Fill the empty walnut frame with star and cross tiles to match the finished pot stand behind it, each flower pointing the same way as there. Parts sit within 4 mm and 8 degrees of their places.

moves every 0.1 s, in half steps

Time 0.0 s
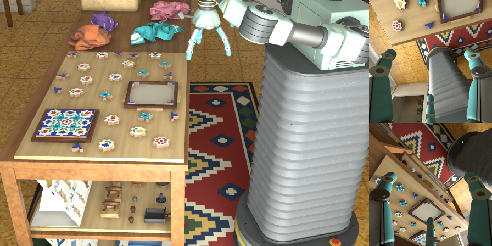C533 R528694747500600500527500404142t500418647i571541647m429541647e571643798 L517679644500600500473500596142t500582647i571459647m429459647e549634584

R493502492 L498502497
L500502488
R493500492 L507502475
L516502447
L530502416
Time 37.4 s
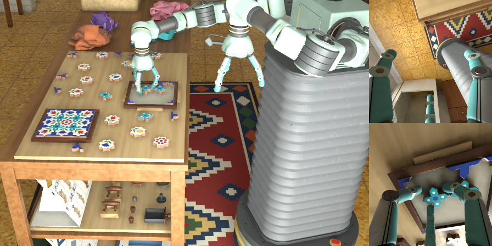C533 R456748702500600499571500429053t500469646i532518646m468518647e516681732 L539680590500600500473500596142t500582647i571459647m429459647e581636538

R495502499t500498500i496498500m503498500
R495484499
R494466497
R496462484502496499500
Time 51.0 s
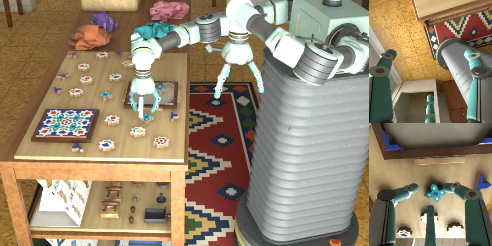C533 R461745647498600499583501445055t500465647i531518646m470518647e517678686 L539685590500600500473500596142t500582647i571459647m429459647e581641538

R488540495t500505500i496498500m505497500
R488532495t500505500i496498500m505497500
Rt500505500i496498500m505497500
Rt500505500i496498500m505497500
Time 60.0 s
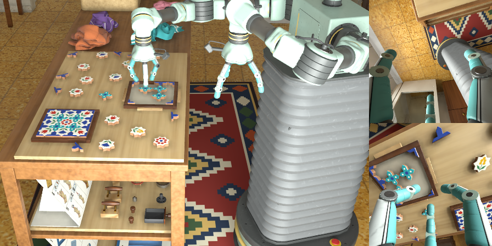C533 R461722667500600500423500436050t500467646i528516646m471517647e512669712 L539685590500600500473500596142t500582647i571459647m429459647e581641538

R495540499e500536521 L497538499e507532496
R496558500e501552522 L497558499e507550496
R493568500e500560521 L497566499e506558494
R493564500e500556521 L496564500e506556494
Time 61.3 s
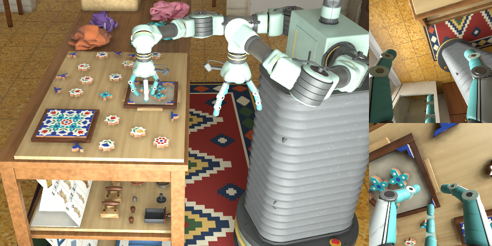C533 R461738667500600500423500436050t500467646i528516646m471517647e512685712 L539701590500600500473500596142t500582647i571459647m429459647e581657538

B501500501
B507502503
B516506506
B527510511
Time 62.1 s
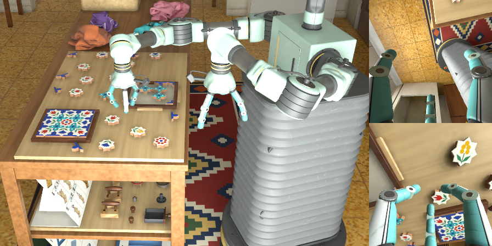C533 R444738646500600500427500432050t500467646i528516646m471517647e493685696 L526701573500600500468500595142t500582647i571459647m429459647e570657524

B553521521
R505500497 B555521521
B553520521
B549519520
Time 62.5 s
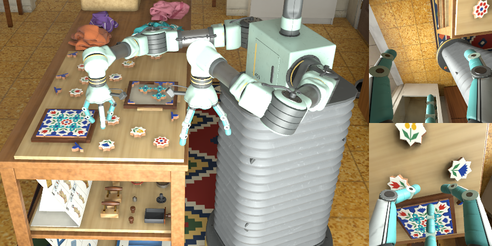C533 R426739621501600500431500428050t500467646i528516646m471517647e472685675 L512701553500600500462500592142t500582647i571459647m429459647e562657506

B543517518
B536513515
B528510511
B519507507
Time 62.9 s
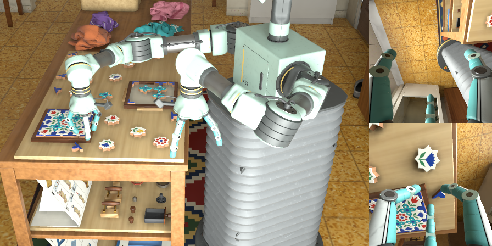C533 R414738601500600500434500424050t500467646i528516646m471517647e459685659 L504701537500600500458500591142t500582647i571459647m429459647e557657493

hold
hold
hold
hold
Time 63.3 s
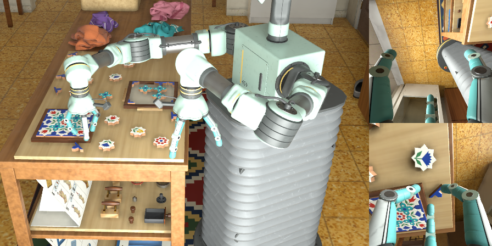C533 R415738600500600500435500424050t500467646i528516646m471517647e457685657 L504700537500600500457500590142t500582647i571459647m429459647e556657491

hold
hold
hold
hold
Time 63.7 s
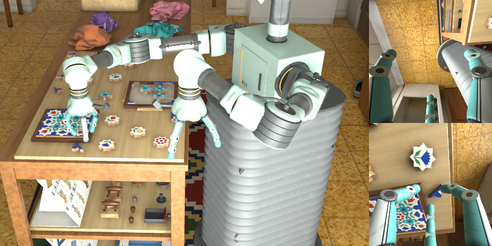C533 R414738600500600500435500424050t500467646i528516646m471517647e457685656 L503701536500600500457500590142t500582647i571459647m429459647e555657491

hold
hold
hold
hold
hold
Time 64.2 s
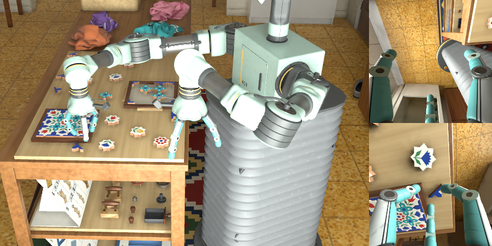C533 R414738600500600500435500424050t500467646i528516646m471517647e457685656 L504701537500600500457500590142t500582647i571459647m429459647e555657491

R494502497500510500500t500503500i498499500m503498500
R481506490500520500500t500502499i497498499m504498499
R470518485500530500500t500506499i492496498m508495498
R467532482501534502500t500501500i499500500m501499500
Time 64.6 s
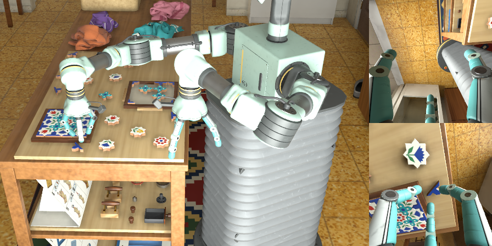C533 R411739598500600500427500432039t500472646i523514645m477514646e458685652 L504701537500600500457500590142t500582647i571459647m429459647e555657491

R477538488501526502500t500503500i496498499m504498499
R487534494501516502500t500499501i500500501m500500501
R497522499i502501501m498501501
hold
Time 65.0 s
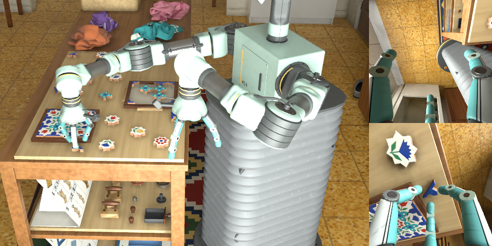C533 R408744596500600500421500439040t500471646i524514646m476514646e460687645 L504701537500600500457500590142t500582647i571459647m429459647e555657491

hold
hold
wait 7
R502514503t500505500i496498500m504497500
R502526503499498498500
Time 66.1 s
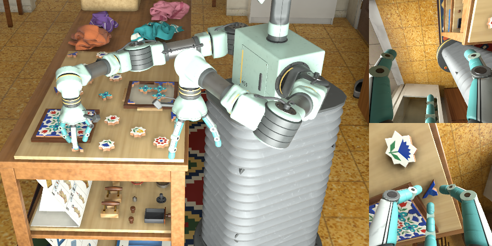C533 R408745596500600500421500439042t500471647i525515646m475514647e460688645 L504701537500600500457500590142t500582647i571459647m429459647e555657491

R504530502t500505500i496497500m505497500
R504524502t500505500i496497500m505498500
Rt500505500i496498500m505498500
Rt500505500i496498500m505497500
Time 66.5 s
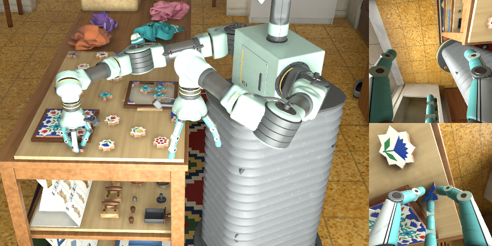C533 R408749596501600500421501438027t500480647i519511646m482511647e460690644 L504701537500600500457500590142t500582647i571459647m429459647e555657491

Rt500505500i496498500m505497500
Rt500505500i496497500m505497500
Rt500505500i496497500m505497500
Rt500505500i500499500m501500499
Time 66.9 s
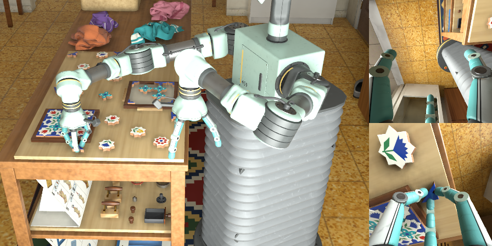C533 R408749596501600500421500438017t500485647i516509647m486508648e460690644 L504701537500600500457500590142t500582647i571459647m429459647e555657491

Rt500502499i497498499m504498498
Rt500505497i492496496m509495495
Rt500507496i487494494m513492493
Rt500507496
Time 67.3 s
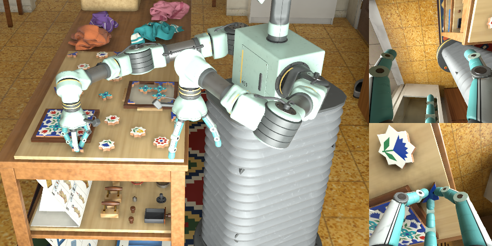C533 R408749596501600500421501438014t500487646i515508646m487507647e460690644 L504701537500600500457500590142t500582647i571459647m429459647e555657491

hold
hold
hold
R504480502i489496495
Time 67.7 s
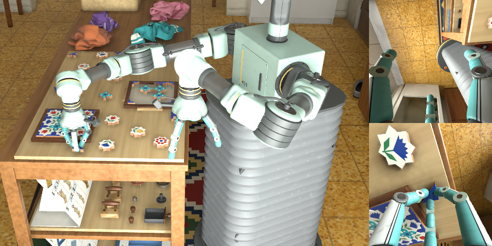C533 R408749596501600500421500438014t500487646i515508646m487507647e460690644 L504701537500600500457500590142t500582647i571459647m429459647e555657491

R505462504498498501500
R510452510499490503500
R518458520499474503500
R535466537500446500500
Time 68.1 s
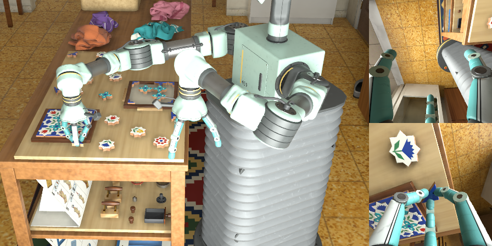C533 R409743597500600500424499435014t500487646i515508646m487507647e459687648 L504701537500600500457500590142t500582647i571459647m429459647e555657491

R551474556500416500500
R566482575502390499500
R574490585500376500500
R578496589502368499500
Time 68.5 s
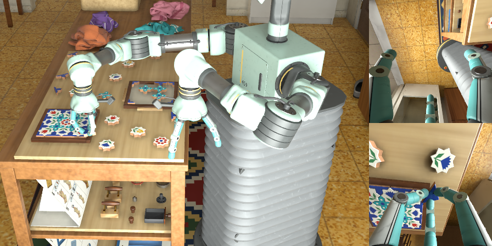C533 R417739607499600500468500405014t500487646i514508646m487507647e456685667 L504701537500600500457500590142t500582647i571459647m429459647e555657491

R580500588501366497500
R579502586501366497500
R579502586501366497500
R579502586502366499500
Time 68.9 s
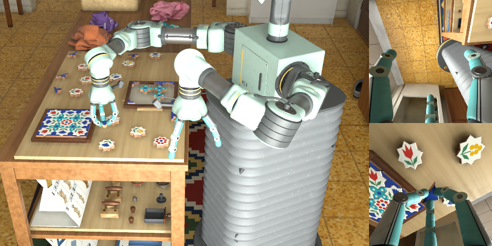C533 R429739622500600500542500409014t500487646i514508646m487507647e458683687 L504701537500600500457500590142t500582647i571459647m429459647e555657491

R579500586500366500500i488496494m513495494
R579502586502366499500
R579502586502366499500
R579502586502366499500
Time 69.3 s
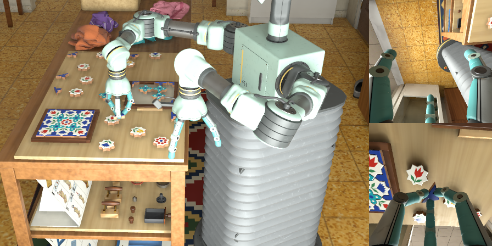C533 R442739636500600500593500463014t500487646i514508646m487507647e462679703 L504701537500600500457500590142t500582647i571459647m429459647e555657491

R579502586502366499500
R579500586499366498500
R578500584500366500500
R578500584500366500500
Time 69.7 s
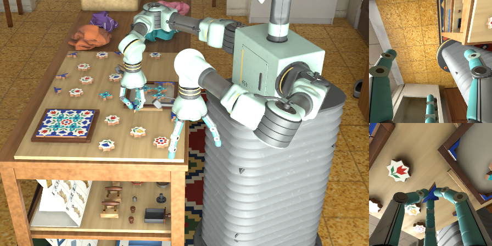C533 R454739650500600500593500536014t500487646i514508646m487507647e470676719 L504701537500600500457500590142t500582647i571459647m429459647e555657491

R578502584502366499500
R575506584502370499500
R573508578502376499500
R562514568500394500500
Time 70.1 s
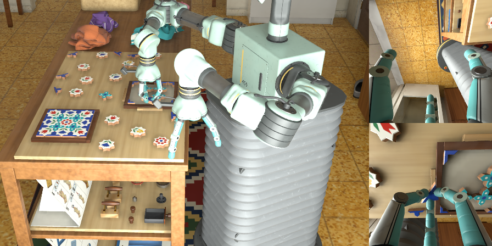C533 R465739662500600500552500585014t500487646i514508646m487507647e481676733 L504701537500600500457500590142t500582647i571459647m429459647e555657491

R552520555502412499500
R536524539502438499500
R523524524502460499500
R513518511500480500500
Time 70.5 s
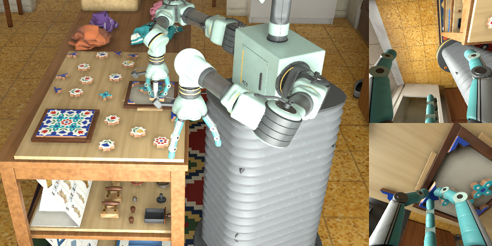C533 R473742672500600500504500600014t500487646i514508646m487507647e489678740 L504701537500600500457500590142t500582647i571459647m429459647e555657491

hold
hold
Rt500505497i488496494m513495493
hold
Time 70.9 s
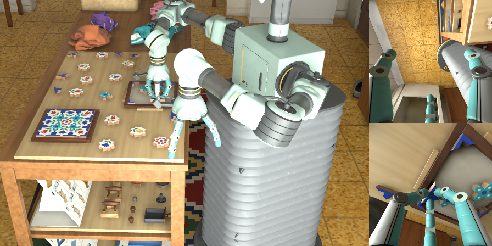C533 R474744672500600500501500600014t500487645i514508646m487507647e489678740 L504701537500600500457500590142t500582647i571459647m429459647e555657491

hold
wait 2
R504498500
R507498500
hold
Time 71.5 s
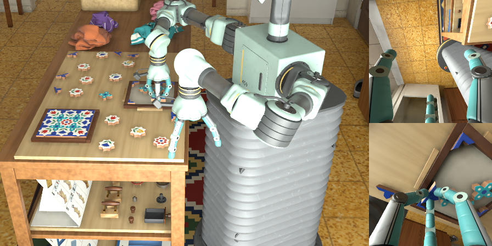C533 R474743672500600500501500600014t500487645i514508646m487507646e489678740 L503701537500600500457500590142t500582647i571459647m429459647e555657491

hold
hold
Rt500497499
Ri493498496m508497496
Rt500496500i493498497m508498497
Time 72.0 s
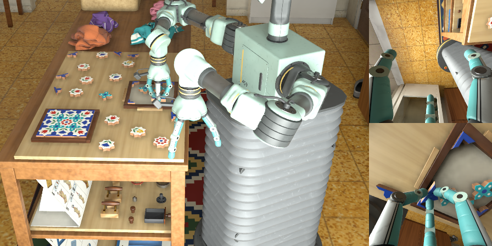C533 R474743672500600500501500600015t500484645i514507646m486506646e490678741 L503701537500600500457500590142t500582647i571459647m429459647e555657491

Rt500496499i493500497m508500497
hold
Rt500496500
Rt500494501i494499498m506499498
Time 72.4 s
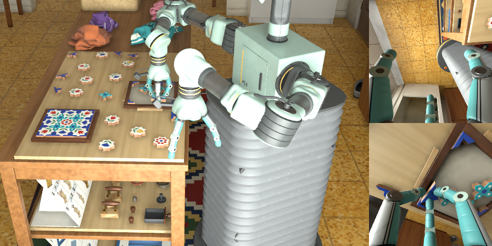C533 R474743672500600500501500600018t500480644i515507646m487506646e490678741 L504701537500600500457500590142t500582647i571459647m429459647e555657491

hold
hold
hold
Rt500492502
hold
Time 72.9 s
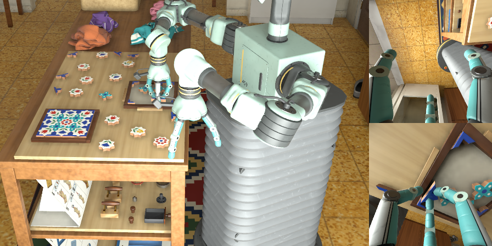C533 R474743672500600500501500600022t500474645i515507646m486506647e490678741 L504701537500600500457500590142t500582647i571459647m429459647e555657491

Rt500493501
Rt500494500
Rt500495500
hold
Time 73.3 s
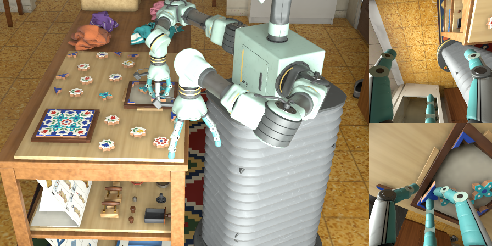C533 R474743672500600500501500600029t500464647i515507646m486506647e490678741 L504701537500600500457500590142t500582647i571459647m429459647e555657491

hold
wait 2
R499502498500494500500
R496502498500490500500
R495506496500490500500
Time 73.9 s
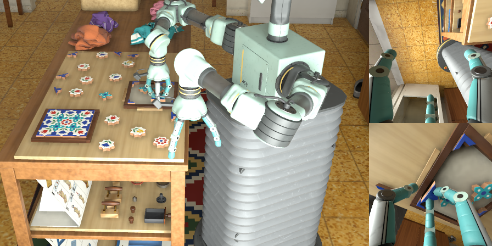C533 R474743672500600500498500600030t500463647i515507646m486506647e489678740 L504701537500600500457500590142t500582647i571459647m429459647e555657491

R499510498
R502518499
R503522498
R502522499
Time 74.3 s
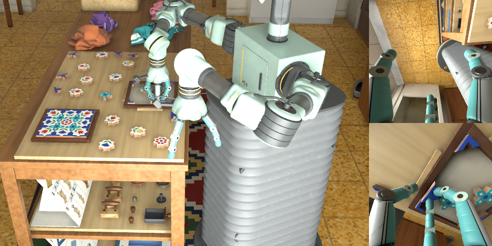C533 R474746672500600500496500600030t500463647i515507646m486506647e489679740 L504701537500600500457500590142t500582647i571459647m429459647e555657491

R502516499
R502510499
hold
hold
hold
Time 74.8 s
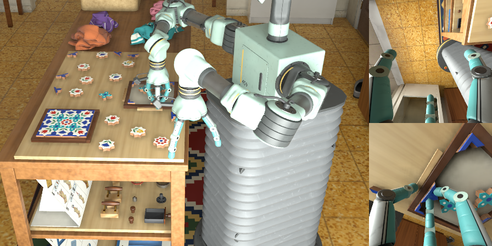C533 R473748672500600500496500600030t500463647i515507646m486506647e489679740 L504701537500600500457500590142t500582647i571459647m429459647e555657491

Ri495499498m505499498
Ri498500500m502500500
Rt500499500i501500500m499500500
Rt500497500i502501500m498501500
R503502501t500496500i503502500m497502500
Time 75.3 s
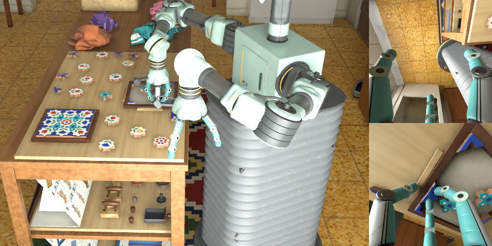C533 R473748672500600500496500600033t500461647i516508646m485506647e489679740 L504701537500600500457500590142t500582647i571459647m429459647e555657491

Rt500495500i504503500m496503500
Rt500490500i517511500m484511500
Rt500494500m482512500
Rt500499500i512508500
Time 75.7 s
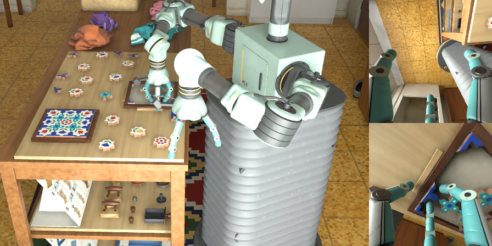C533 R474748672500600500496500600059t500453647i529516646m472515647e489679740 L504701537500600500457500590142t500582647i571459647m429459647e555657491

Rt500504500
R502498499t500506500
R502480499t500506500
R498462501
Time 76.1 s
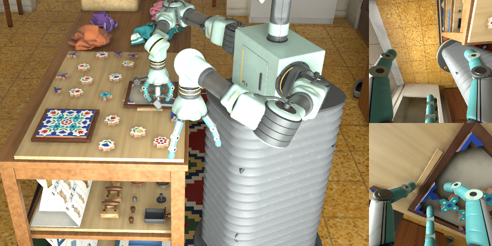C533 R474747672500600500496500600064t500458647i534519646m465520647e489679740 L503701537500600500457500590142t500582647i571459647m429459647e555657491

R484460504500508500500
R462470510500520500500
R419484519500540500500
R378490528500560500500
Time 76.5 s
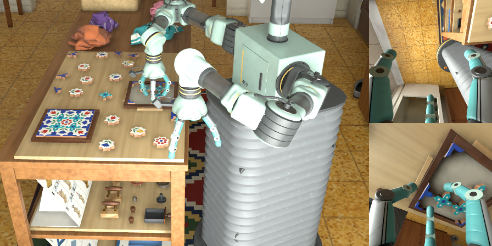C533 R468741673500600500505500600063t500460647i534520646m465520647e489678740 L504701537500600500457500590142t500582647i571459647m429459647e555657491

R346496537500574500500e471486473
R331500544501582502500
R329502543501584502500
R333504543501582502500
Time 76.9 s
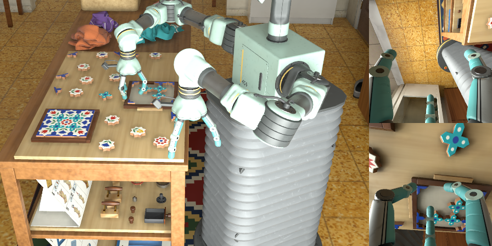C533 R442741679501600500547500588063t500460647i534520646m465520647e484676735 L503701537500600500457500590142t500582647i571459647m429459647e555657491

R352508536501574502500
R377514531501562502500
R415518521501544502500
R445520513502528503500
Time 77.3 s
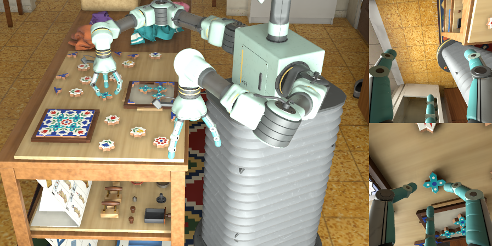C533 R420743685501600499576499565063t500460647i534520646m465520647e476677727 L503701537500600500457500590142t500582647i571459647m429459647e555657491

R473516506
hold
hold
hold
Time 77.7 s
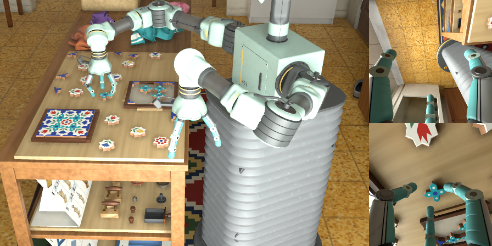C533 R416745685500600500580500560063t500460647i534520646m465520647e474677725 L504701537500600500457500590142t500582647i571459647m429459647e555657491

R502500499500500500500
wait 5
R503500498
hold
hold
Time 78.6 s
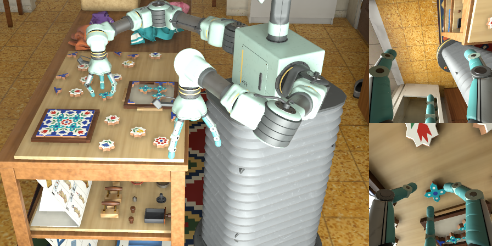C533 R416745685500600500580500560063t500460647i534520646m465520647e474677724 L503701537500600500457500590142t500582647i571459647m429459647e555657491

hold
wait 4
R503514501t500505500i496498500m505498500
R503528501
R503532501t500505500i496498500m505497500
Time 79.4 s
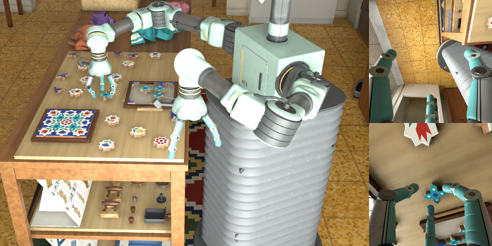C533 R416747686500600500580500560055t500465647i531518646m469518647e474678724 L504701537500600500457500590142t500582647i571459647m429459647e555657491

R502524499t500506500i496498500m505497500
Rt500505500i496498500m505497500
Rt500506500i496498500m505497500
Rt500506500i496498500m505497500
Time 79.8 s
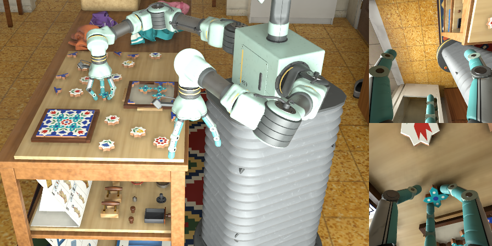C533 R416749686500600500580500560045t500470647i527516646m474515647e474679724 L503701537500600500457500590142t500582647i571459647m429459647e555657491

Rt500506500i496498500m505497500
Rt500506500i496498500m505497500
Rt500506500i496498500m505497500
Rt500505500i496498500m505497500
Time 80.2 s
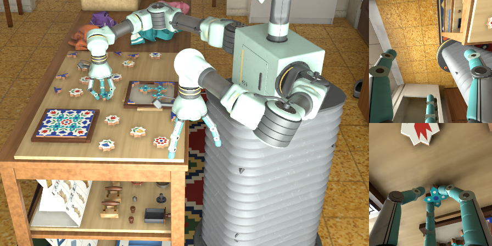C533 R416749685500600500580500560032t500478647i523514647m479512647e474679724 L503701537500600500457500590142t500582647i571459647m429459647e555657491

Rt500506500i496497500m501500499
Rt500505500i501500500
Rt500506500i500500499
Rt500506500
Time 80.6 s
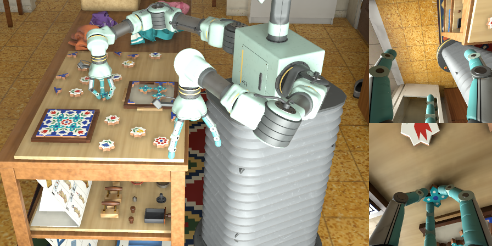C533 R416749686500600500580500560027t500486647i523513647m479512647e474679724 L503701537500600500457500590142t500582647i571459647m429459647e555657491

Rt500506500
Rt500506500
hold
Rt500503498i495498499m505497498
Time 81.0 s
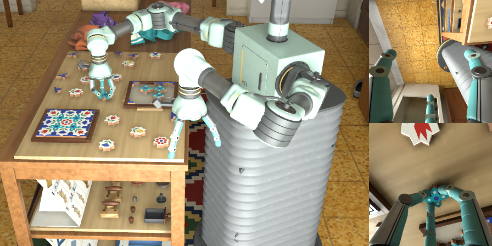C533 R416749685500600500580500560024t500491648i523513646m479513647e474679724 L503701537500600500457500590142t500582647i571459647m429459647e555657491

Rt500505496i491495497m509494496
Rt500506496i490494496m511493495
Ri491495496
Ri491496497
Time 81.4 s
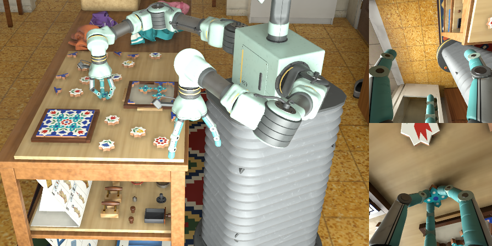C533 R416749685500600500580500560021t500492646i521512646m480512646e474679724 L503701537500600500457500590142t500582647i571459647m429459647e555657491

hold
hold
R502480499
R504462500500498500500
